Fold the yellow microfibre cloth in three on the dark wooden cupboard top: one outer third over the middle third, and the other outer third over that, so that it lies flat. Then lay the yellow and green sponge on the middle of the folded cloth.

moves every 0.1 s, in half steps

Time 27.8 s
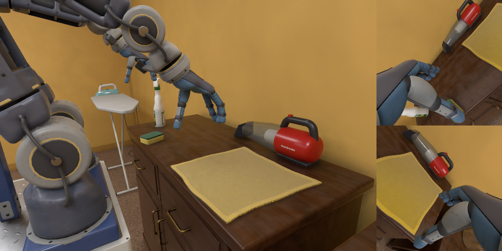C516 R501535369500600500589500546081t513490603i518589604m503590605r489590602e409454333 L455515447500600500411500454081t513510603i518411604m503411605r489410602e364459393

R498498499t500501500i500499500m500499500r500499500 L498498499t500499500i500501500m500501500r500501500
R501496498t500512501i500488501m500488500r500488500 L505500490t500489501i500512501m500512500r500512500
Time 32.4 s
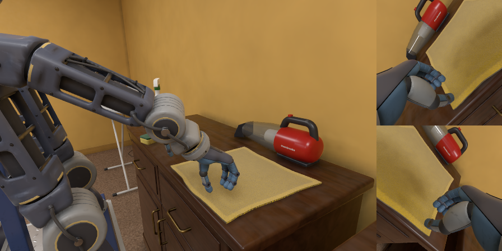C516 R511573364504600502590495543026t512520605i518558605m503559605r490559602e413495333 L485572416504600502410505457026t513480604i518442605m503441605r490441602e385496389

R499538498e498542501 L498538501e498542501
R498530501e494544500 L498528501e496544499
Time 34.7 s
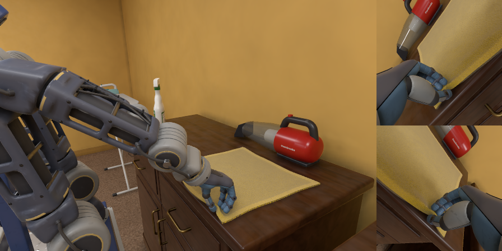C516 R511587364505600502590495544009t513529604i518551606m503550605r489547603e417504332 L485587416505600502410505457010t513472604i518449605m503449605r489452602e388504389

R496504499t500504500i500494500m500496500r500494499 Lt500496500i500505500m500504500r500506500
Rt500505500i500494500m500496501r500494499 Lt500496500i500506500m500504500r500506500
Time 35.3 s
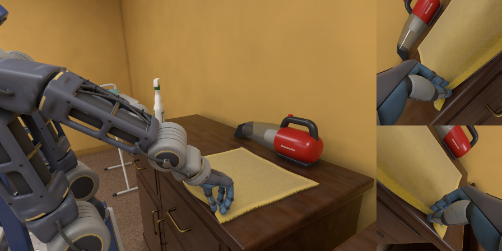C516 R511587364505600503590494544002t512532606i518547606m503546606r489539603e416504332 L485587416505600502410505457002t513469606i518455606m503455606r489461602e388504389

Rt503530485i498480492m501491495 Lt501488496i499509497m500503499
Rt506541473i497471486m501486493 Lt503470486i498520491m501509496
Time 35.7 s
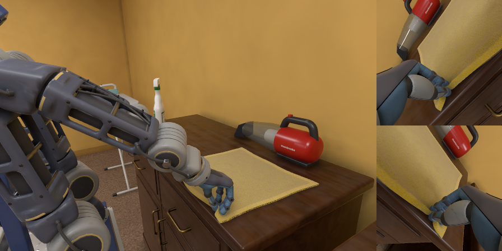C516 R511587364505600503590495544000t512535605i518544606m503545605r489538602e416504332 L485587416505600502410505457000t513467606i518456606m504457605r489462602e388504389

R498502501m501486493 L498502501
R502482501497500503500 L501482502499498504500
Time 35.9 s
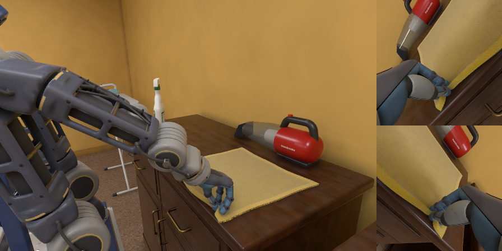C516 R511587364505600503590495544000t511535604i518544606m503545605r489538602e416504332 L485587416505600502410505457000t513467605i519456606m503458605r489462602e388504389

R507462504495500506500 L507462504496498507500
R515454508495500510500 L515452508494500508500
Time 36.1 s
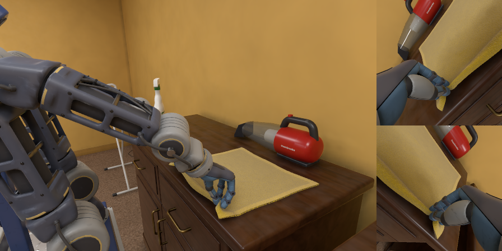C516 R512582365502600500590498544000t511535604i518544606m503544605r489538602e416504334 L486582416501600500410501456000t512466605i519457606m503458605r489462602e388504390

R519458509495500512500 L518458511495502510500
R512474505 L513476509
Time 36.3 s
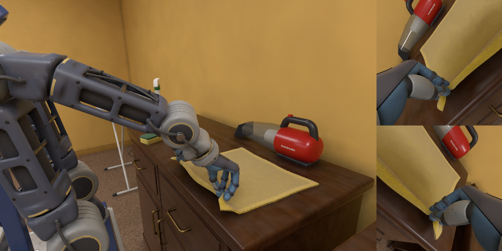C516 R514578366497600499590503544000t511535604i518544606m503544605r489538602e418503337 L488578417498600499410497456000t512466605i519457606m503458605r489462602e389503393

R502490501499500502500 L503492503499500502500
L498498501
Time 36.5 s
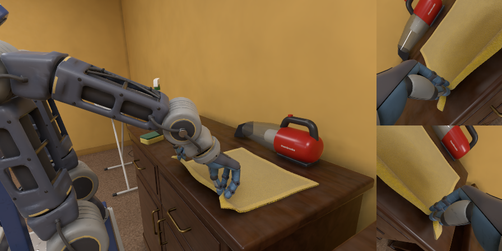C516 R514577366497600498590504544000t511535604i518544606m503544605r489538602e418503337 L488577417497600498410497456000t512466605i519457606m503458605r489462602e390503394

hold
R502496499 L500496500
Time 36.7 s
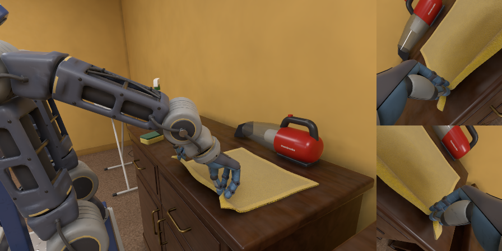C516 R514577366497600498590504544000t511535604i518544606m503544605r489538602e418503337 L488577417497600498410497456000t512466605i519457606m503458605r489462602e390503394

R512484505499500502500 L510484505499500504500
R524470512496500507500 L525470513498500507500
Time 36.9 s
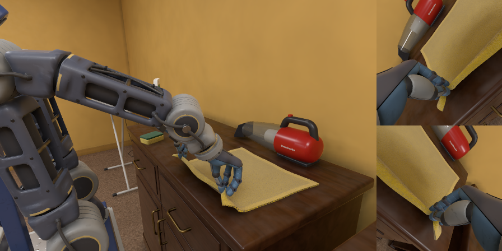C516 R516575367495600498590505544000t511535604i518544606m503544605r489538602e419502338 L490575418495600498410495456000t512466605i519457606m503458605r489462602e391502395

R544462520495500510500 L545462524495500510500
R559464528493500512500 L562464532494500514500
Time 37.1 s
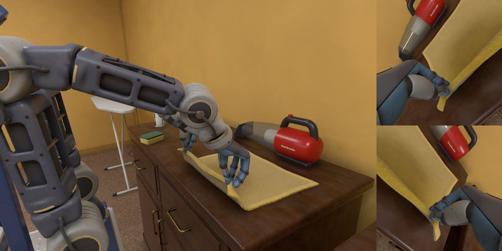C516 R519572368492600496589509544000t511536604i518544606m503544605r489538602e424501341 L494572420492600496410491456000t512466605i519457606m503458605r489462602e396502399

R570480533492500515500 L572480537492500517500
R573500537492500517500 L573502537492500515500
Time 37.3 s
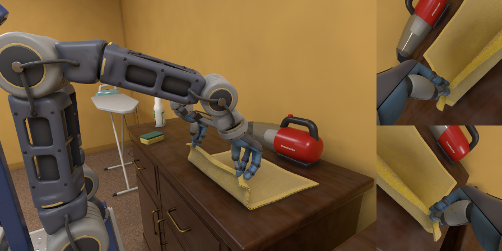C516 R529570373485599492588517544000t511536604i518544606m503544605r489538602e433501347 L503570425485599492412483457000t512466605i519457606m503458605r489462602e405501407

R570524533492500515500 L571524535492500515500
R563538529491500513500 L564540531494500514500
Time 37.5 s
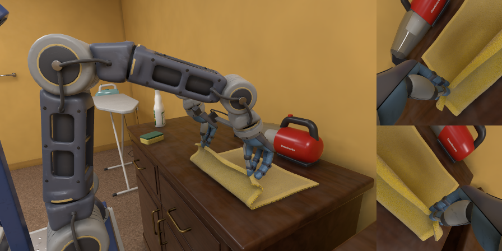C516 R536573377479597489587523543000t511536604i518544606m503544605r489538602e444502353 L511573428479597490413477457000t512466605i519457606m503458605r489462602e415502415

R549546523495500512500 L549546525495500512500
R534544517496500507500 L535546519496500507500
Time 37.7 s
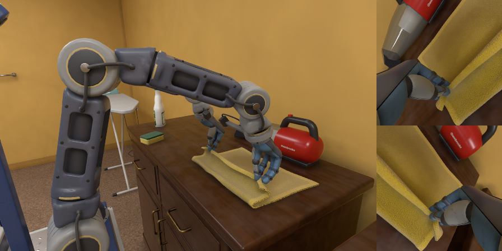C516 R541578379475596488586528543000t511536604i518543606m503544605r489538602e452504358 L516578431475596488414472458000t512466605i519457606m503458605r489462602e424505422

R521536508497500505500 L522536510
R512528505 L510526505499500502500
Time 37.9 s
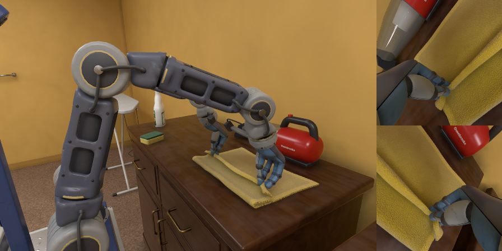C516 R543582380473596487586530542000t511536604i518543606m503544605r489538602e457505360 L518582432474596487414471458000t512466605i519457606m503458605r489462602e428506425

R504514501 L502512501
hold
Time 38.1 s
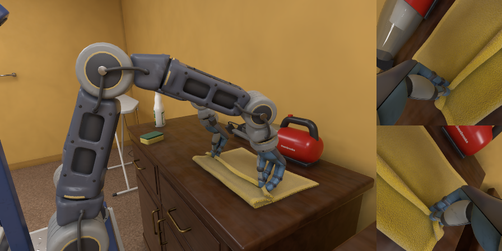C516 R543583380474596487586529542000t511536604i518543606m503544605r489538602e458505361 L518583432473595487414470458000t512466605i519457606m503458605r489462602e429507426

L498498501
hold
Rt508540471i496473484m501487493 Lt508456470i495528483
R500498500t506530483i498482491m501493496r500505501 L500498500t506467481i497519490m501506496r500495501
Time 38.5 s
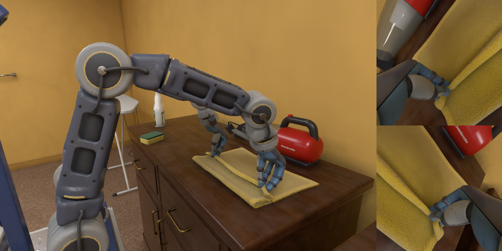C516 R543583380474596487586529542000t511536604i518543606m503544605r489538602e458505361 L518583432473595487414470458000t512466605i519457606m503458605r489462602e429507426

R502496499t502505496i499500498m500505499r499515502 L501496502t502492495i499500498m500493499r499487501
R502496501t501486500i499512499m499513500r499521501 L501496502t501512499i500486500m501487500r499479502
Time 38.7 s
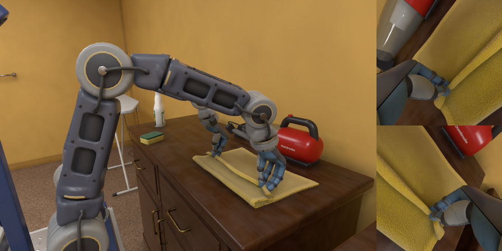C516 R543583380474596487586529542000t511536604i518545606m504546605r489543603e458505361 L518583432473595487414470458000t512466605i519456606m503456605r489457602e429507426

R502496501t502483500i500516499m500514500r500514499 L501496502t501515500i499483500m501485501r500484500
R502496501t502481501i499515499m500512501r501508499 L502496501t501518500i498485499m501486501r501490499
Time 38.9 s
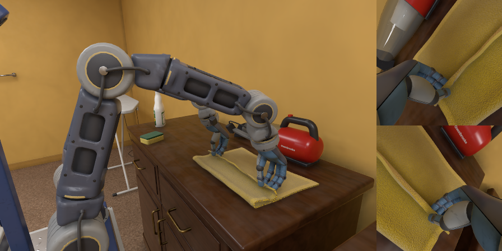C516 R544583380474596487586529542013t512528604i518552605m503555605r488556603e458506361 L519583432473595487414470458013t513472604i518447606m503447605r488444603e430507426

R505494503t500491501i500508500m500505501r501503499 L505494503t500509500i499493499m500493500
R517490509501500496500t500498500i500501500m500500501 L519490509503500495500t500503500i500499499m500498500
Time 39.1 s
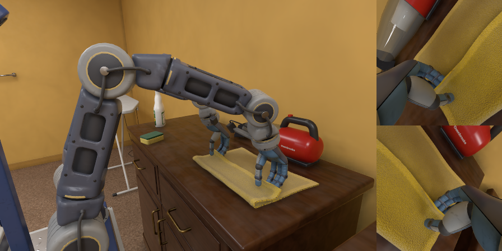C516 R545582381474596487586529542029t513518604i517561605m503560605r489558603e459506362 L519582433473595487414470458029t513481604i517440605m504440605r489441602e430507426

R537484518504500493500m500498500 L539484518505500490500t500499500i500502500
R559476530507500488500 L559478528507500488500
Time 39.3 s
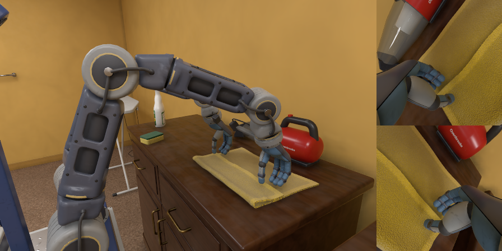C516 R548581383476596488586527543028t513519604i518560605m503559606r489559602e461507363 L523581435476597489413474457028t513481604i518440605m504441605r490441602e432508427

R576476538508500483500t500501500 L573476537508500483500
R583478542509500481500 L582480538509500481500
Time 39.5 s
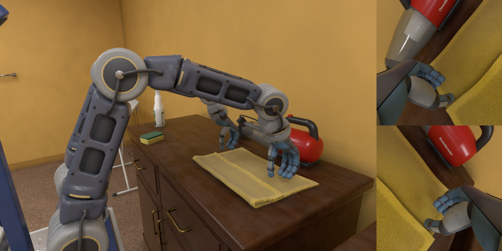C516 R557579387482598491588520543026t513520604i518559605m503559605r489559602e465509365 L531579439482598491412480457027t513481604i517441605m504441605r490441602e436510429

R583486540509500481500 L582486538509500481500
R571502535509500483500 L570502533508500483500
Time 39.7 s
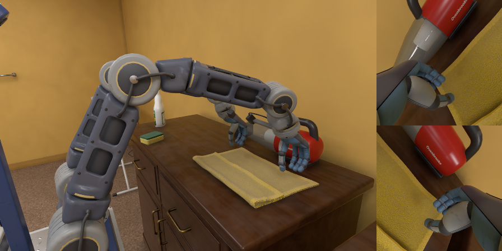C516 R564577390487599493589515544026t513520604i518559605m503558605r489559602e471512367 L539577442487599494411486456027t513480604i517442605m504441605r490441602e442513431

R555520525507500488500 L554520528507500488500
R529534514504500493500 L527534515504500493500e525518515
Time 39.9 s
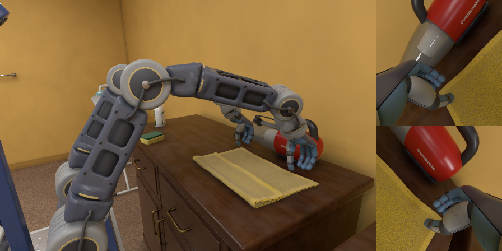C516 R571578394492600496589508544026t513520604i518559605m503558605r489559602e475514368 L546578445493600496411492456027t513480604i517442605m504441605r490441602e446516432

R508542506 L507542504
R499536498 L498536501
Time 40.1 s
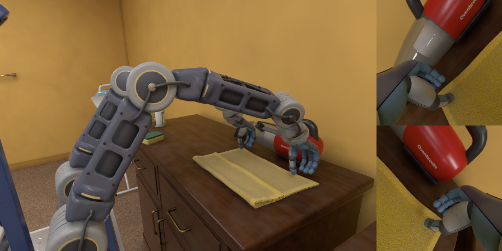C516 R574584395494600497589506544026t513520604i518559605m503558605r489559602e477515369 L548584447494600497410494456027t513480604i517442605m504441605r490441602e447517434

R499524498 L498526499
R498512501 L498510499
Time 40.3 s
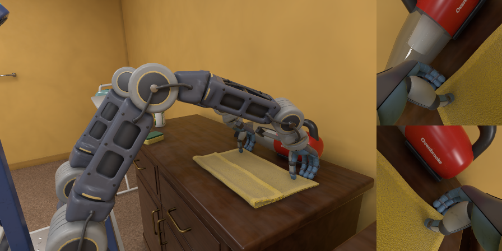C516 R574587395495600497590506544026t513520604i518559605m503558605r489559602e478516369 L549587447495600497410494456026t513480604i517442605m504441605r490441602e448518434

Lr500504500
Lt500494500i500502500m500502500r500505500
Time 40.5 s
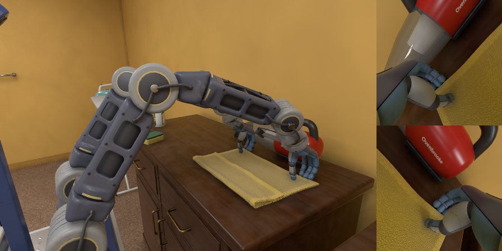C516 R574587395495600498590506544026t513520604i518559605m503558605r489559602e478516369 L549587447495600497410494456026t513480604i517442605m504441605r490441602e448518434

Lt501489498i500505499m500503499
Rm500501500 Lt501487497i500507499m500504499r500503500
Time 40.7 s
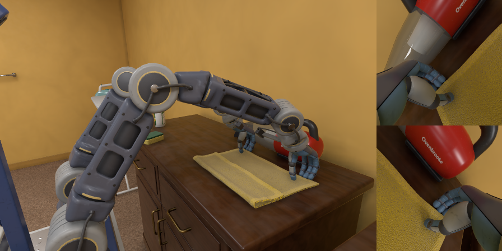C516 R574587395495600498590506544026t513520604i518559605m503558605r489559602e478516369 L549587447495600497410494456022t513477604i517443605m504443605r490445602e448518434

Lt501491498r500503500
L498502499t500498500i500502500r500503500
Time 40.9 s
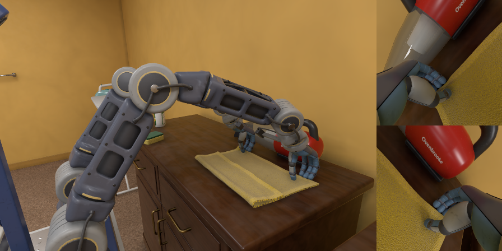C516 R574587395495600498590506544026t513520604i518559605m503559605r489559602e478516369 L549587447495600497410494456011t514470602i517447604m504445604r490446602e448518434

Ri500500501 Lt499502501r500503500
Lt499503501
Rt500504500i500496500m500496500r500495500 Lt500494498i500505499m500504500r500502500
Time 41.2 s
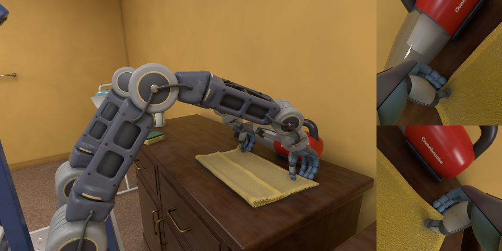C516 R574587395495600498590506544026t513520604i518558605m503559605r489559602e478516369 L549587447495600497410494456011t514470603i517448604m504445604r490449602e448518434

Ri500494500 Lt502479491i500513496m500508498
Rt500504500m500495500r500494500 Lt505467480i500521491m500512496
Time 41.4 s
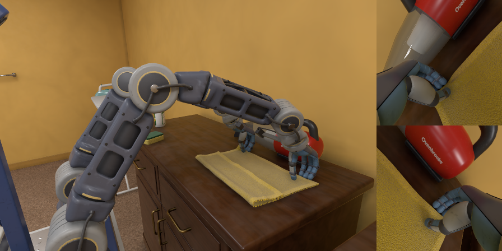C516 R574587395495600498590506544024t513521604i518557606m503557605r489557602e478516369 L549587447495600497410494456008t513469602i517449604m504447604r490450602e448518434

Rt500504500i500494500m500495500r500494500 Lt505469480i499520490m500511495r500502500
Rt500504500i500494500m500495500r500494500 Lt505470480i500521490m500509496r500503500
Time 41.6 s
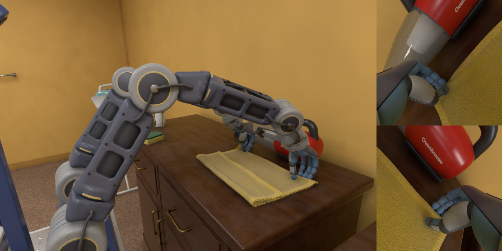C516 R574587395495600498590506544019t513523604i518554606m503555605r489553602e478516369 L549587447495600497410494456001t513464601i515451604m504451603r490450602e448518434

Rt500504500i500494500m500495500r500494500 Lm501509496
Rt500505500i500494500m500495500r500494500 Lt504470480i499522489m501509496r500503500
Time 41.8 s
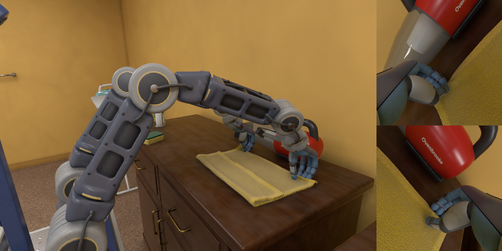C516 R574587395495600498590506544015t513524605i518551606m503551605r489550602e478516369 L548587447495600497410494456000t515464601i518450604m503452603r490452602e448518434

Rt500505500i500493500m500495500r500494500 Li499523489m501510496
Rt500506500i500493499m500495500r500494500 Lt504470479r500502500
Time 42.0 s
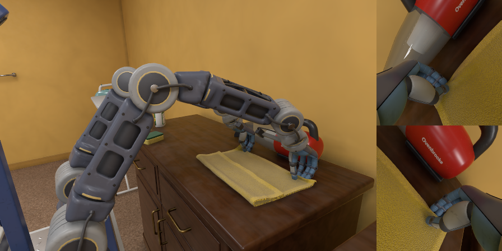C516 R574587395495600498590506544009t513526605i518547606m503548605r489545603e478516369 L548587447495600497410494456000t515463601i517450604m504453603r490454602e448518434

R498502499t500506499i500492498m500495500r500494500 Lt504469479i499524489
Rt500507499i500493498m500495500r500494499 Lm500511495r500502500
